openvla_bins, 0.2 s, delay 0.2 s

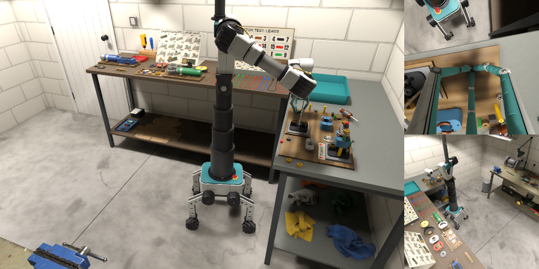R 584 -142 1641, 2 84 55, 87 -28 39, 9, tips 0 -11 198, 10 6 199, -9 5 199. Base. Camera 1658, -2 -84 -54

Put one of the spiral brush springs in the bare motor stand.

121 110 98 127 131 131 0 128 128 128 128 128 128 128 128 128 128 128 128
